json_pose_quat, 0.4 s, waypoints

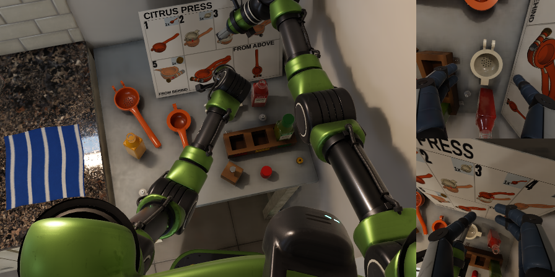R 761 33 244, 31 18 -93, 56 -83 2, 32, tips 0 -25 145, 12 24 147, -12 24 147. L 621 49 92, 0 0 -100, 97 23 0, 99, tips 0 59 146, 12 -57 147, -12 -57 147. Base. Camera 50 69 1347, 33 2 -94, 5 -100 0
{"right": {"position": [0.761, 0.033, 0.244], "rotation": [0.043, -0.939, -0.290, -0.177], "gripper": 0.032, "thumb": [0.000, -0.025, 0.145], "index": [0.012, 0.024, 0.147], "middle": [-0.012, 0.024, 0.147]}, "left": {"position": [0.621, 0.049, 0.092], "rotation": [0.003, 0.621, 0.784, 0.000], "gripper": 0.099, "thumb": [0.000, 0.059, 0.146], "index": [0.012, -0.057, 0.147], "middle": [-0.012, -0.057, 0.147]}, "base": [0.000, 0.000, 0.000]}

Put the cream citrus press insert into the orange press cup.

{"right": {"index": [0.012, 0.024, 0.146], "middle": [-0.012, 0.024, 0.146]}, "left": {"position": [0.623, 0.050, 0.037], "rotation": [0.001, 0.624, 0.781, 0.000], "gripper": 0.100, "thumb": [0.000, 0.059, 0.145], "index": [0.012, -0.058, 0.147], "middle": [-0.012, -0.058, 0.146]}}
